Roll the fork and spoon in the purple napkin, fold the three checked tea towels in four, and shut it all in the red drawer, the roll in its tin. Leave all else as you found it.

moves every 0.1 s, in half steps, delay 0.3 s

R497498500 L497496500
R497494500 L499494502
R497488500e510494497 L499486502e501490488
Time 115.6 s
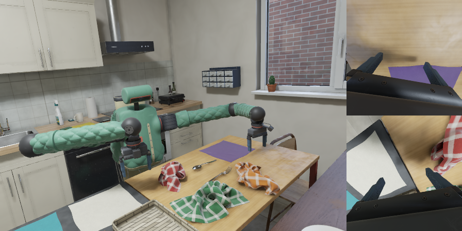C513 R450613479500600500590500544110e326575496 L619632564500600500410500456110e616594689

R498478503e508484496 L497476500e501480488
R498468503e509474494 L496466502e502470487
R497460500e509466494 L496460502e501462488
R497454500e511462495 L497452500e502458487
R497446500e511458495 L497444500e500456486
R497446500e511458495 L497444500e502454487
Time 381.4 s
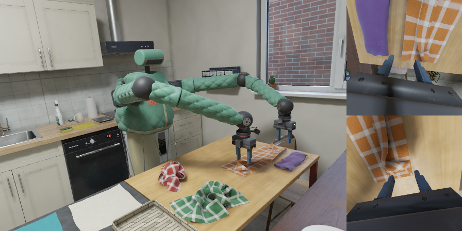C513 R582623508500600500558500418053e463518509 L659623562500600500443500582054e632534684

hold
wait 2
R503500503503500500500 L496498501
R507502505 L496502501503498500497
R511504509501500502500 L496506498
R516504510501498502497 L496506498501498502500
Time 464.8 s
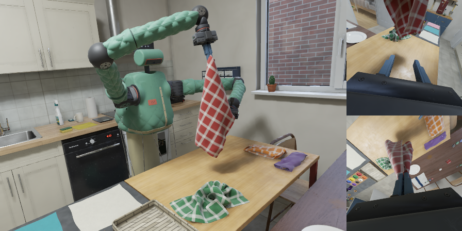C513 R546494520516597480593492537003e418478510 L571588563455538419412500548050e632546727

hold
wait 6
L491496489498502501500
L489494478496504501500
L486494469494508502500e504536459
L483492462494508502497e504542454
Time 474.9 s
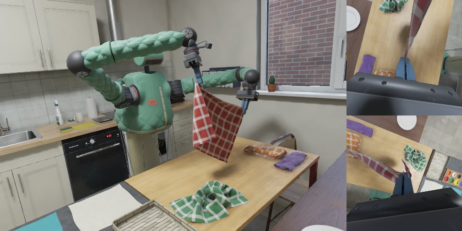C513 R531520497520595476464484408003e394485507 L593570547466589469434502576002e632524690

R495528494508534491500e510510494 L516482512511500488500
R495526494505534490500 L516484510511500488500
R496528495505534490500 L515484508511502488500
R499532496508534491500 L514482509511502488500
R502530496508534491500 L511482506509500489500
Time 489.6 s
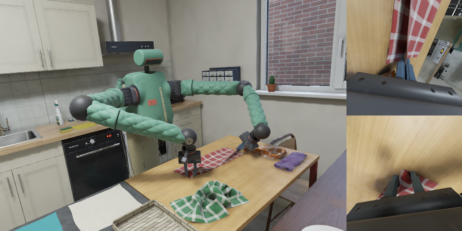C513 R513636507502599515400500510034e394533494 L591634572454568557457427553005e626548659

R499466496498500501503e511484501 L512484487
R499460493 L515482481e488504468
R498460494500500500500 L515482481500502500505e487502467
R499458493 L517480483e487500467
R498460491500498500503 L512482484499498498505e489504472
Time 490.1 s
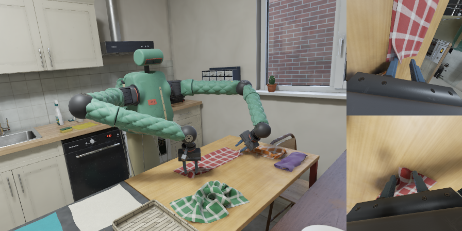C513 R513632506502599515400500510045e394530494 L593632570454568557457427553031e626547658

R501462480497486500500 L498478486496490490500e494494484
R503466470494472500500 L482472489493482480505e502480499
R505468466493466498500 L477466489489478475500e502468509
R504470465493466498503 L475470490489476475505e501470504
R502470463493466498500 L475470490490476474500
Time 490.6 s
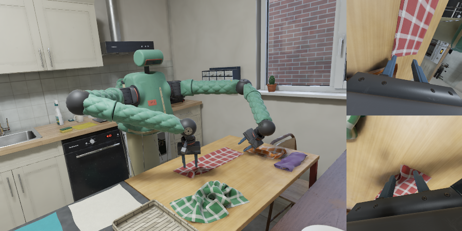C513 R513623503502599515400500508048e392526495 L596628565454569556455428553041e625544655

R505466463493466498500 L475468487490476474505
R505470463493466498500 L477470489490476474500
R505470463493466498504 L478468490490476474505
R505468463493464498500 L478466490490476474500
R504468462493464498500 L478466490490476474505
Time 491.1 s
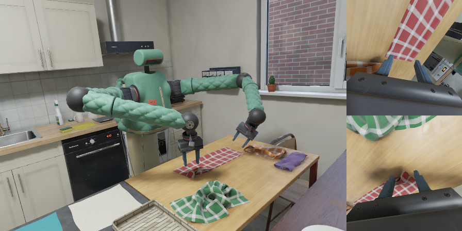C513 R514615493499600509403502477051e392523495 L589620562462584540430446546056e626533661

R504468462493466498500 L477466489490476474500e491460489
R505470463493466498500 L475468490490476477504e488460484
R506476468496468498500 L465478493493472483500
R507484472497470500503 L458490497495468488505
R509488471499470498500 L453496498496464490500
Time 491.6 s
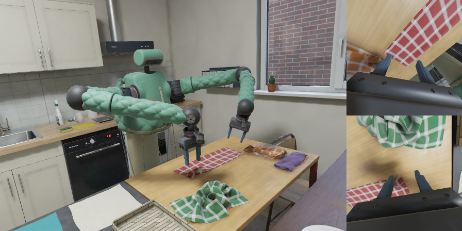C513 R516607481499600502417501444055e393521495 L583611558479595524409472530066e626522663

R512488471500470500500 L451494498496462490504
R509488471500470500500 L451494498495464491500e487484477
R509486474500470500500e533504498 L451494498495464491504e486480475
R507486472499470498500 L452494500495464491500
R509484471497472500500 L453492498495464491504
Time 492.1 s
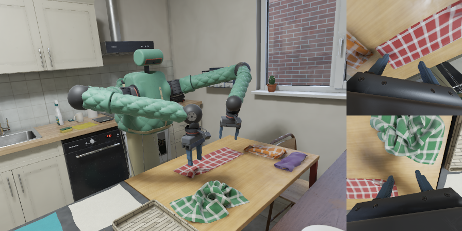C513 R518603472500600500437500422058e395521495 L572609556486598514401486502079e624514661

R507488472498472501500 L452496500496464490500
R510486472500470500500 L453494498496464490505
R510486472500470500500 L452494500495464491500e478478463
R509486474500470500503 L453494498496464493504e477478462
R509486471499470498500 L452492500495462491500e472480456
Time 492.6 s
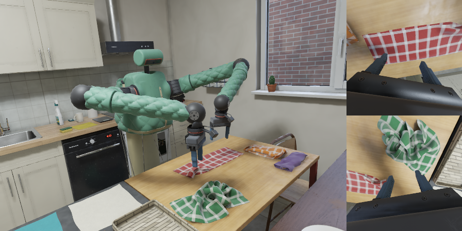C513 R520600464500600500460500408058e398521495 L559608555492599506405494469087e620507656

R506488473499472498500 L455494500495466491500e474484459
R504490486500484500500 L473496502498480494500
L491496502
hold
hold
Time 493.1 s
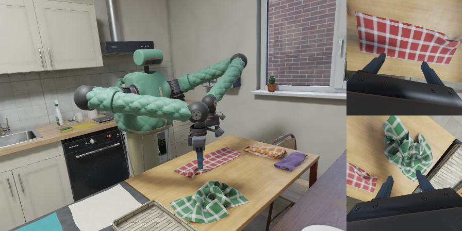C513 R522597455500600500487500401061e402522494 L546607554499600500420500440096e613499648

hold
hold
hold
hold
hold
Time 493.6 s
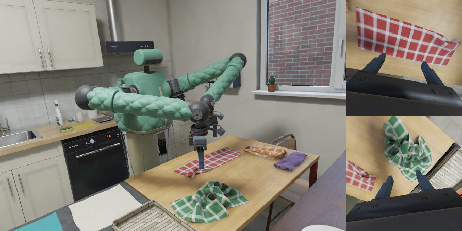C513 R523597455500600500490500401061e402522494 L545607554500600500422500437096e613498647

R501494504
hold
hold
hold
L500506500
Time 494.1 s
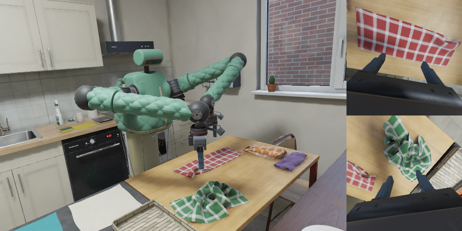C513 R522597455500600500490500401061e402522494 L545607554500600500422500437096e613498647

L499516498
L499524496
L499528496498500501497
L499536493498502501500
L499544490e495538467
L499548490500502500500e492538464
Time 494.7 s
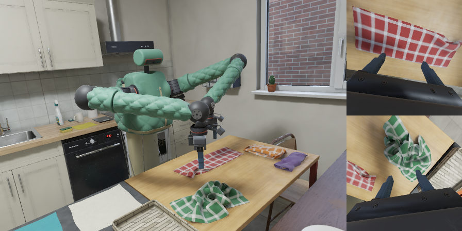C513 R522597455500600500490500401061e402522494 L545610553500600500422500437096e613500645

L498548491e495542467
L499550490e495544467
L499548490498502501500e494542468
L499540496
L500528500
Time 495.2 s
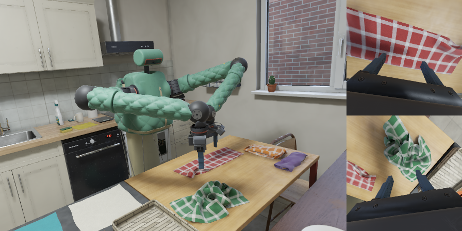C513 R522597455500600500490500401061e402522494 L544623550500600500421500439093e612507639

L500524503
L500524503
L500520503
L500516503
L498512504
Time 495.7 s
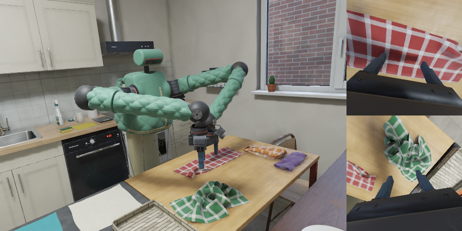C513 R522597455500600500490500401061e402522494 L544633548499600500421499439093e611514635

L498508504
L500504503
hold
hold
hold
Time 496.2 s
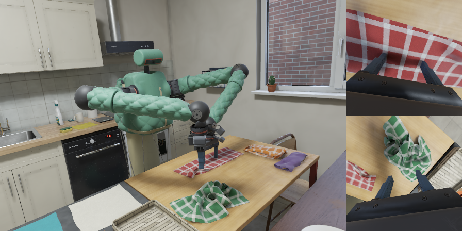C513 R522597455500600500490500401061e402522494 L544638548499600500421499439093e611517634

L500498503
L500500503
L500504503
L500504503
L500506503500500500497
L500506503500500500496
L500504503500500500504
